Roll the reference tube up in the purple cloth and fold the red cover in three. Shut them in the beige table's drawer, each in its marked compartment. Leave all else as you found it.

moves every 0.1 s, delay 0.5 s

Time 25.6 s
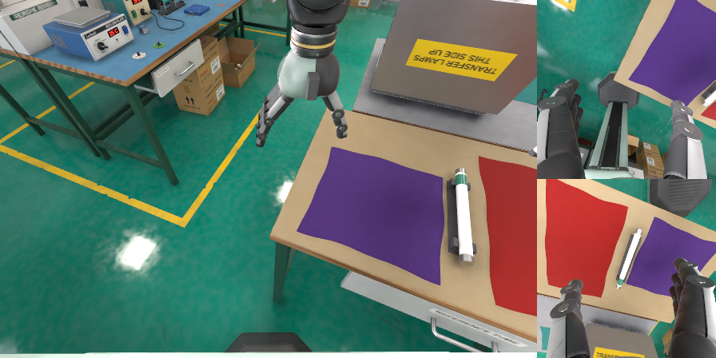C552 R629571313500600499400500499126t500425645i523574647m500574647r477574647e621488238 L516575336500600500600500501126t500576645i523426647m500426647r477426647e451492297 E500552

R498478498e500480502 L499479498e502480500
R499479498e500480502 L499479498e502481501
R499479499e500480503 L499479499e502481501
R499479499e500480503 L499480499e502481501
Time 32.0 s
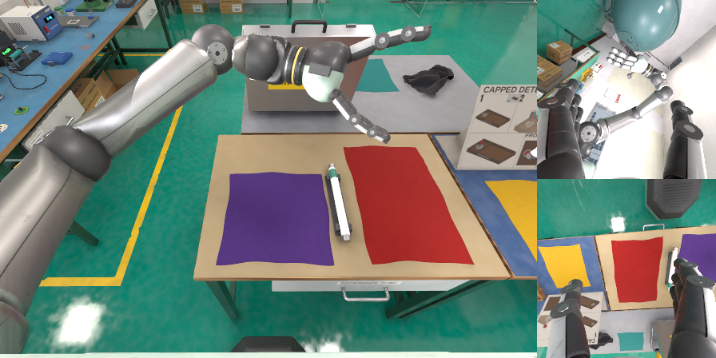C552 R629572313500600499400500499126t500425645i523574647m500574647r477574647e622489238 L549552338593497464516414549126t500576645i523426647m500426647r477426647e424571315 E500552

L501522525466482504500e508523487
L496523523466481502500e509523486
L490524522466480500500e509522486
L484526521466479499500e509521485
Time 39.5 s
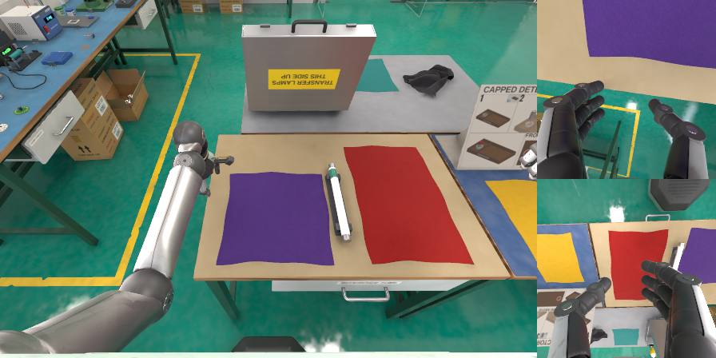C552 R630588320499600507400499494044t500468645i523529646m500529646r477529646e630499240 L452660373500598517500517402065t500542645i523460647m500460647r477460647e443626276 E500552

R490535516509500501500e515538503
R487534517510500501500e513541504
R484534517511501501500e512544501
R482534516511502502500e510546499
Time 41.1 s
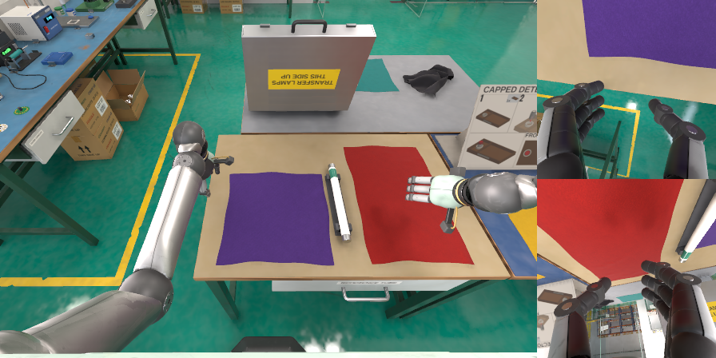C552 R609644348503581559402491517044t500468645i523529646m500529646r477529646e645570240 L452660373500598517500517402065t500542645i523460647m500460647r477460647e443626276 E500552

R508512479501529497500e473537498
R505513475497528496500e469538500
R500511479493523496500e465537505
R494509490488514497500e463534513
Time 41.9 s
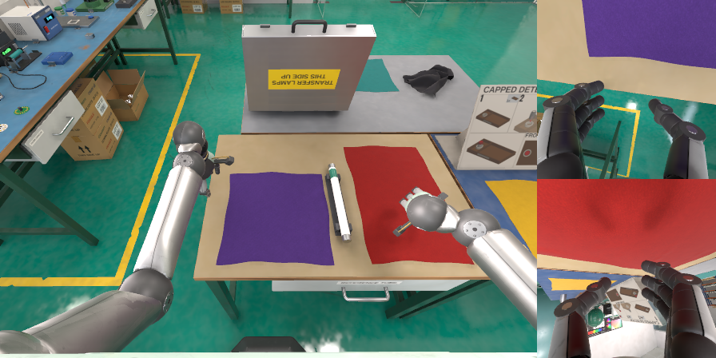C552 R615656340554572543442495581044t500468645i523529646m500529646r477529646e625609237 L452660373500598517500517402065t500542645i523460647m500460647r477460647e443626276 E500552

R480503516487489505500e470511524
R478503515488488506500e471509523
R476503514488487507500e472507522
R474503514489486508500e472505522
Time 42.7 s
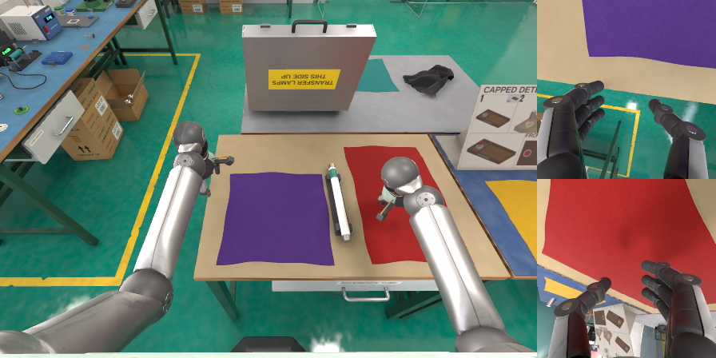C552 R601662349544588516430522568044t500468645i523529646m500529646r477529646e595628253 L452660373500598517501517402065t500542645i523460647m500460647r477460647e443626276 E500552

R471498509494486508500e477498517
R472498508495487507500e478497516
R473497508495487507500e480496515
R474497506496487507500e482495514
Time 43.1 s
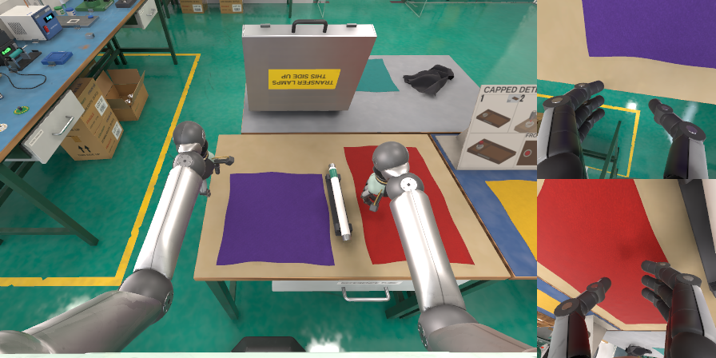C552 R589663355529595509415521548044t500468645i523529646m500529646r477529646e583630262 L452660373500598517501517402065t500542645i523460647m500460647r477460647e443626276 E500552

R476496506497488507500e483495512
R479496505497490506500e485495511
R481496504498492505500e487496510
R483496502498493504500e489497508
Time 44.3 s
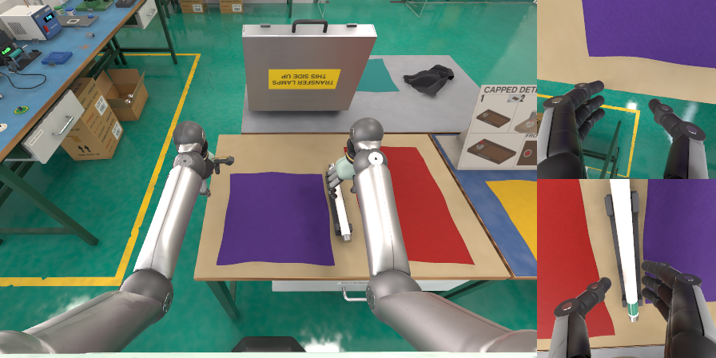C552 R560661363501600500400501501044t500468645i523529646m500529646r477529646e561626276 L452660373500598517501517402065t500542645i523460647m500460647r477460647e443626276 E500552

R500500500
hold
R501499499
hold
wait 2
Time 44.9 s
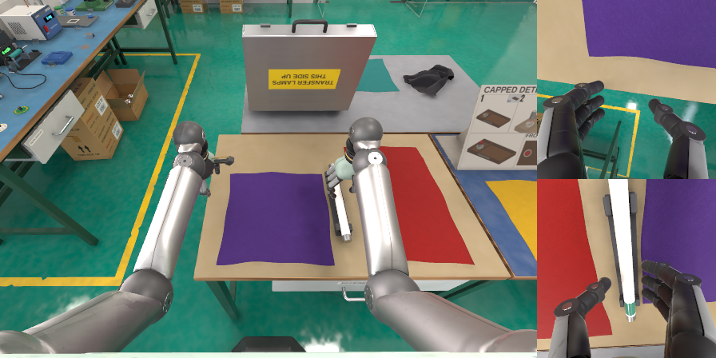C552 R560660363500600500400500500044t500468645i523529646m500529646r477529646e560626276 L452660373500598517501517402065t500542645i523460647m500460647r477460647e443626276 E500552

R499509497
R499518495
R499519495
R500516497
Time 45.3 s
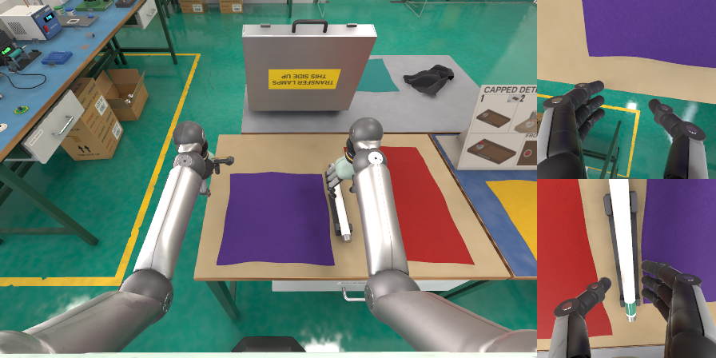C552 R560661363500600500400500500044t500468645i523529646m500529646r477529646e560626276 L452660373500598517501517402065t500542645i523460647m500460647r477460647e443626276 E500552

R500514499
R500512499
R499506499
hold
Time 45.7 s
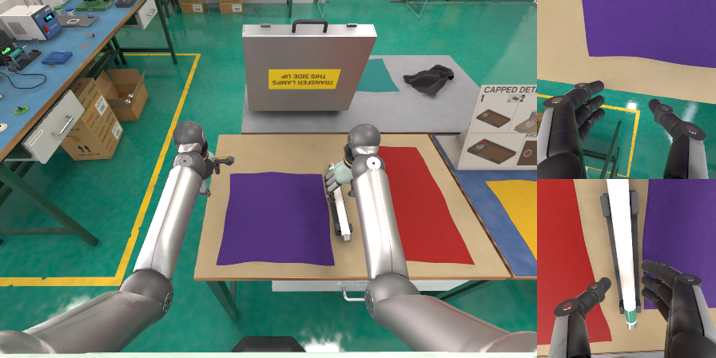C552 R560666362500600500400500500044t500468645i523529646m500529646r477529646e560627275 L452660373500598517501517402065t500542645i523460647m500460647r477460647e443626276 E500552

R500499499
hold
Rt500502500i500499500m500499500r500499500
Rt500505500i500495500m500495500r500495500
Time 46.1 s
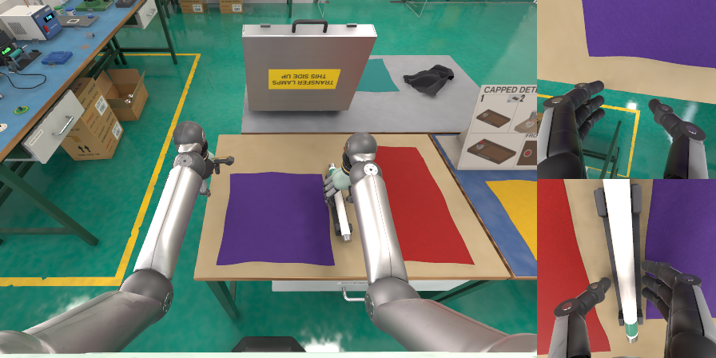C552 R560672362500600500400500500044t500468645i523529646m500529646r477529646e560628273 L452660373500598517501517402065t500542645i523460647m500460647r477460647e443626276 E500552

Rt500509500i500492500m500492500r500492500
Rt500511500i500489500m500489500r500489500
Rt500512500i500489500m500489500r500489500
Rt500503499i500499500m500499500r500499500
Rt500508497i500497499m500497499r500497499
Rt500515493i500494497m500494497r500494497
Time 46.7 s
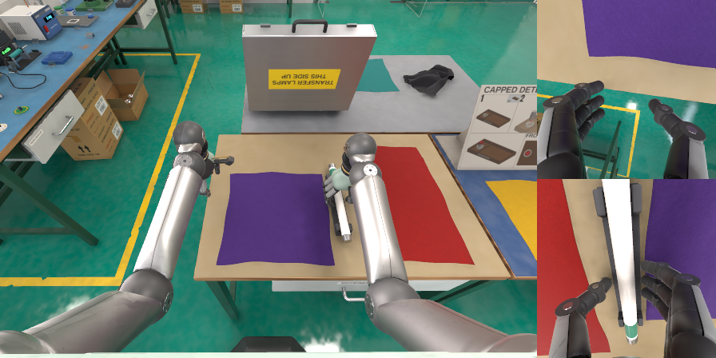C552 R560672362500600500400500500039t500471645i523527646m500527646r477527646e560628273 L452660373500598517501517402065t500542645i523460647m500460647r477460647e443626276 E500552

Rt500518493i500491497m500491497r500491497
Rr500491497
Ri500490497m500490497r500490497
hold
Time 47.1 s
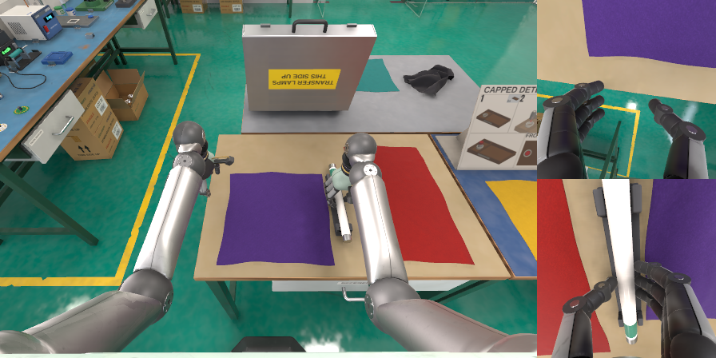C552 R560672362500600500400500500024t500478645i523520647m500520647r477520647e560628273 L452660373500598517501517402065t500542645i523460647m500460647r477460647e443626276 E500552

hold
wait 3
R498489499500501500500
R496481499500503501500
R490482499501508501500
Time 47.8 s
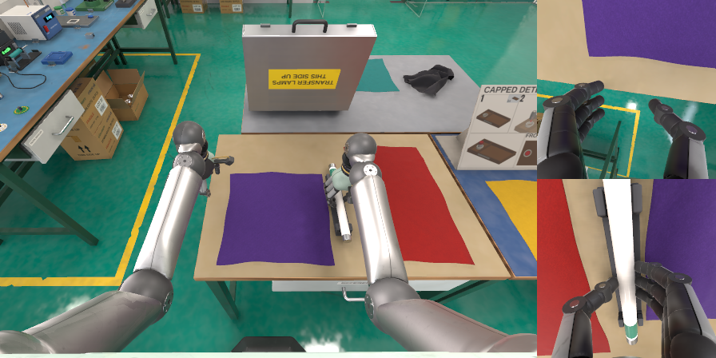C552 R560672362500600500400500500021t500480644i523519646m500519646r477519646e560628273 L452660373500598517501517402065t500542645i523460647m500460647r477460647e443626276 E500552

R485486499501513501500
R479493500500518501500
R474497501501522501500
R472500501501524501500
R473500500501524502500
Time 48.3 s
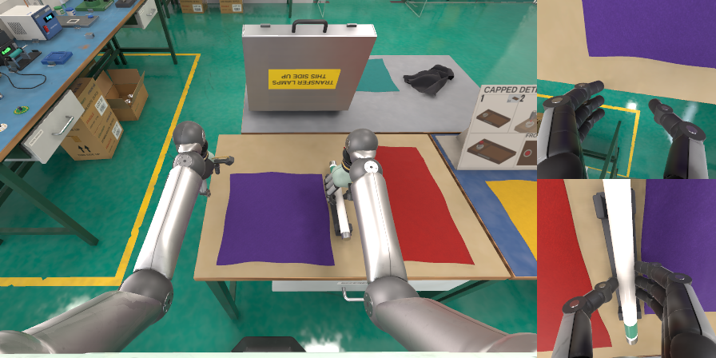C552 R559667362499600500400499504021t500480644i523519646m500519646r477519646e560628273 L452660373500598517501517402065t500542645i523460647m500460647r477460647e443626276 E500552

R471500500501525502500
R471500500502525502500
R471500501502525502500
R471501500501524502500
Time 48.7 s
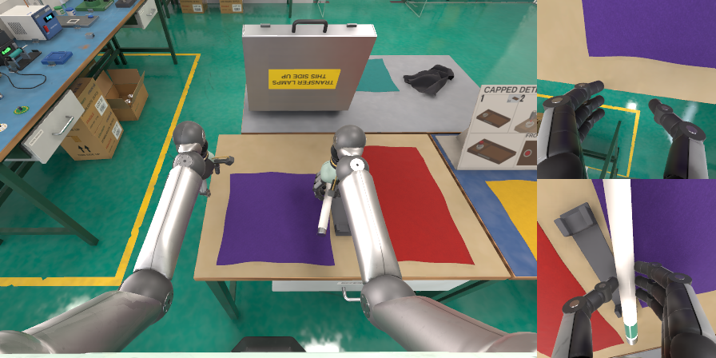C552 R549665362499600502405498532021t500480644i523519646m500519646r477519646e558627274 L452660373500598517501517402065t500542645i523460647m500460647r477460647e443626276 E500552

R471500500501524502500
R471500501501525502500
R472500501501525502500
R471500500501524502500
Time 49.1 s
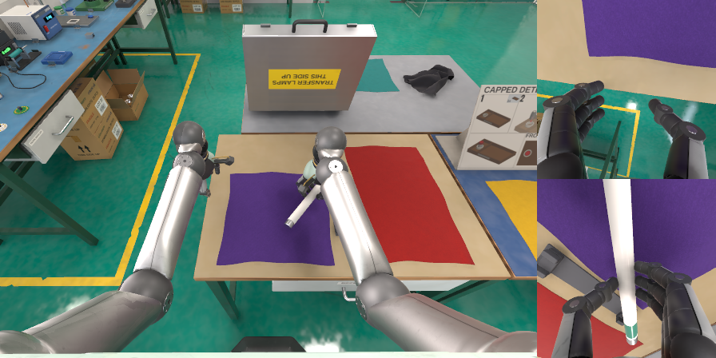C552 R536666363498600505424495565021t500480644i523519646m500519646r477519646e556627275 L452660373500598517501517402065t500542645i523460647m500460647r477460647e443626276 E500552

R472501500502524501500
R473501500502524501500
R477503500501519502500
R481504500501515502500
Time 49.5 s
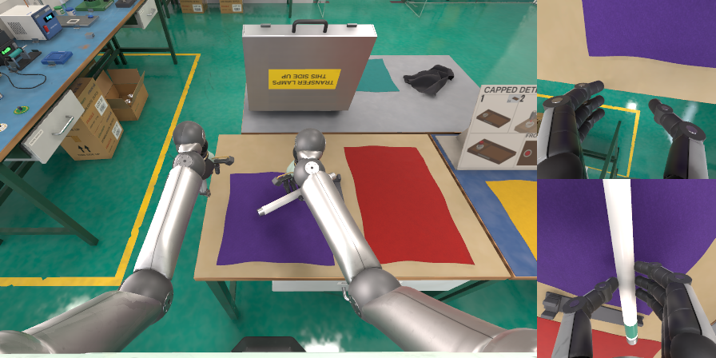C552 R524666363498600507454493588021t500480644i523519646m500519646r477519646e552625277 L452660373500598517501517402065t500542645i523460647m500460647r477460647e443626276 E500552

R489508499500510501500
R494511499500506500500
R498513499e490497500
R499512499e490498499
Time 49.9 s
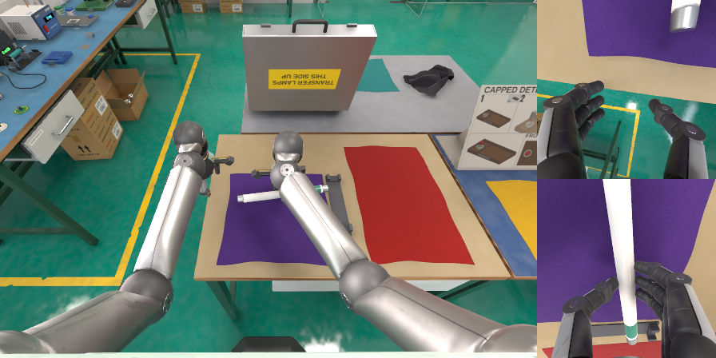C552 R512668364499600510488490599021t500480644i523519646m500519646r477519646e548623280 L452660373500598517501517402065t500542645i523460647m500460647r477460647e444626276 E500552

R500507498
R501502498
hold
hold
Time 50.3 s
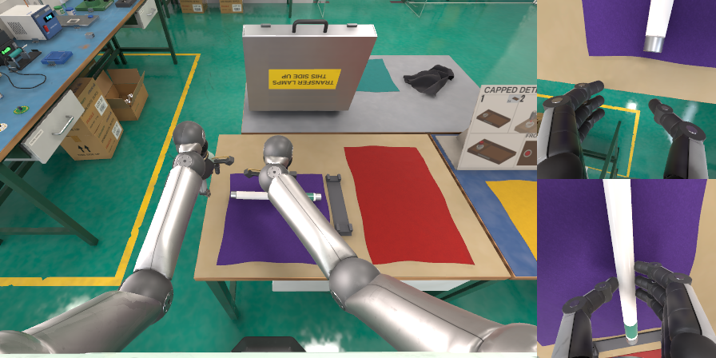C552 R507672364500600510502490599021t500480644i523519646m500519646r477519646e543622280 L452660373500598517501517402065t500542645i523460647m500460647r477460647e444626276 E500552

hold
hold
R501498500
hold
hold
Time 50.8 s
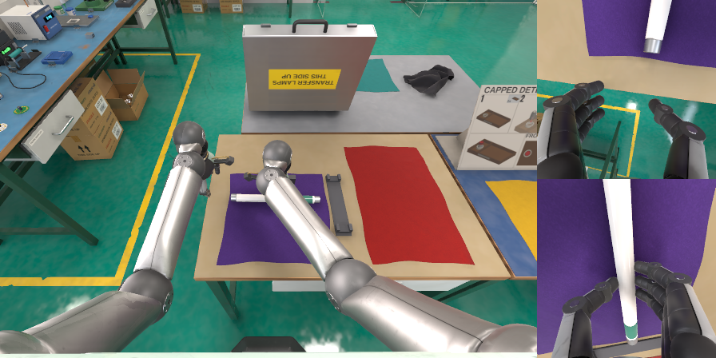C552 R507675364500599510501490599021t500480644i523519646m500519646r477519646e541622279 L452660373500598517501517402065t500542645i523460647m500460647r477460647e444626276 E500552

hold
R501498499500501500500t500508498i500495499m500495499r500495499
Rt500499500i500499500m500499500r500499500 L500499499500501500500
R501497499i500501500m500501500r500501500
R501496498 L501499499500499500500
R501491498t500500499i500501500m500501500r500501500
R502487499i500501500m500501500r500501500 L502499499
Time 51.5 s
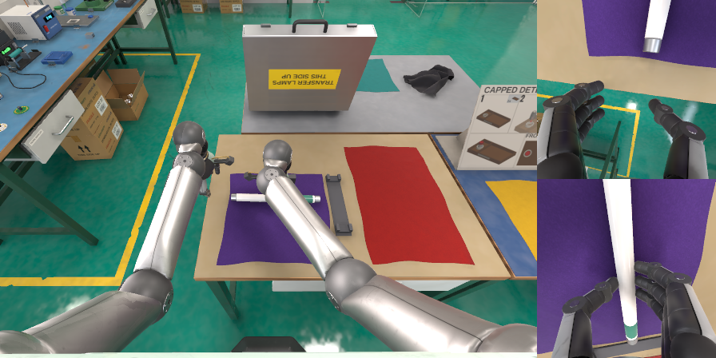C552 R507675364500599510501490599021t500480644i523519646m500519646r477519646e541621280 L452660373500598517501517402065t500542645i523460647m500460647r477460647e444626276 E500552

R507484504t500496500i500505500m500505500r500505500 L506500502499500500500
R513484508499500500500t500491500i500509500m500509500r500509500 L513502505498501500500
R522488515498500500500t500488501i500511500m500511500r500511500 L522504509497501500500
R531493521497500500500t500487501i500512500m500512500r500512500 L529507513495501500500
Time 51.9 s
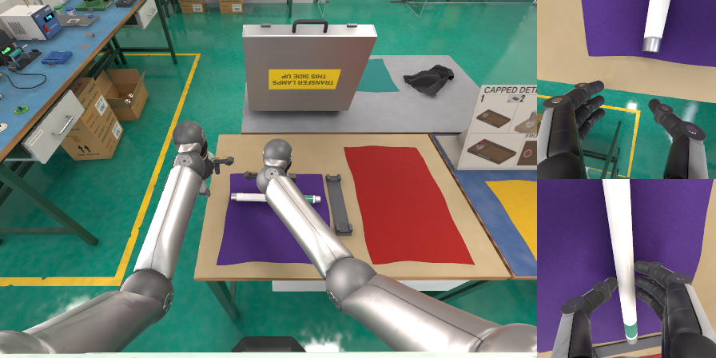C552 R507674364500600510502490599025t500478645i523520646m500520646r477520646e542621280 L452660373500599517500517401065t500542645i523460647m500460647r477460647e444626276 E500552

R539497526496500501500t500487500i500512500m500512500r500512500 L537508517494501500500
R543500529496500500500t500490500i500509500m500509500 L542509519494501500500
R544501531497500500500 L543509520493501500500
R542501529497500500500 L540508518494501500500
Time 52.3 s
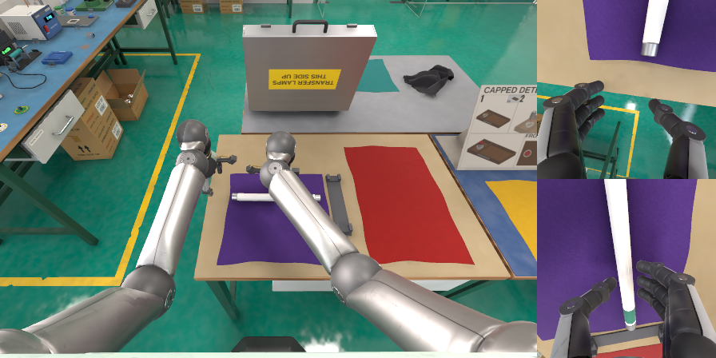C552 R510668366500600510502490600032t500475644i523524646m500525647r477525647e544620283 L455661375500599516500516401065t500542645i523460647m500460647r477460647e445625278 E500552

R525500516498500500500 L524504509497501500500
Rr500501500 L507501501
R499498497
hold
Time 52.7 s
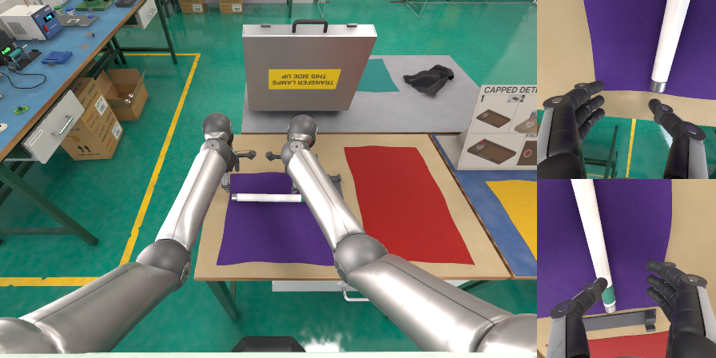C552 R526667377500600504502496600059t500461645i523538647m500538647r477538647e546614291 L470665382500600507499507400065t500542645i523460647m500460647r477460647e454616289 E500552

R500499499
hold
hold
L501499498
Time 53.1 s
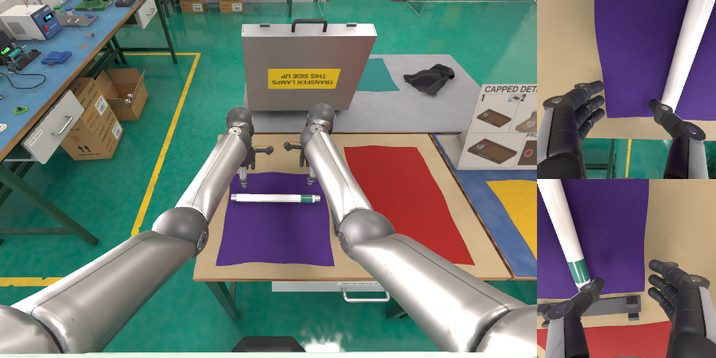C552 R537668385499600500502500600064t500458645i523540647m500540647r477540647e547607297 L481668386500600500498500400065t500542645i523460647m500460647r477460647e461605297 E500552

L500499498
hold
hold
hold
